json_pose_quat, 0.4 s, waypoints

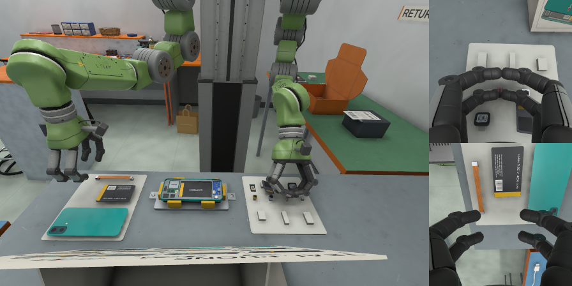R 473 -390 83, 0 0 -100, 100 0 0, 52, tips 18 -34 133, 18 34 133, -18 34 133, -18 -34 133. L 511 139 35, 61 1 -79, 1 -100 0, 0, tips 18 8 130, 18 -6 130, -18 -9 131, -18 9 131. Base. Camera 861 -71 440, -82 2 -57, 0 100 3
{"right": {"position": [0.473, -0.390, 0.083], "rotation": [0.002, -0.708, -0.707, 0.001], "gripper": 0.052, "thumb": [0.018, -0.034, 0.133], "index": [0.018, 0.034, 0.133], "middle": [-0.018, 0.034, 0.133], "ring": [-0.018, -0.034, 0.133]}, "left": {"position": [0.511, 0.139, 0.035], "rotation": [0.004, -0.946, -0.005, -0.325], "gripper": 0.000, "thumb": [0.018, 0.008, 0.130], "index": [0.018, -0.006, 0.130], "middle": [-0.018, -0.009, 0.131], "ring": [-0.018, 0.009, 0.131]}, "base": [0.000, 0.000, 0.000]}

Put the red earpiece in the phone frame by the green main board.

{"right": {"rotation": [0.002, -0.708, -0.707, 0.000], "gripper": 0.053, "thumb": [0.018, -0.035, 0.134], "index": [0.018, 0.035, 0.133], "middle": [-0.018, 0.035, 0.133], "ring": [-0.018, -0.035, 0.133]}, "left": {"position": [0.511, 0.140, 0.045], "thumb": [0.018, 0.007, 0.129], "index": [0.018, -0.004, 0.129], "middle": [-0.018, -0.005, 0.129], "ring": [-0.018, 0.005, 0.129]}}
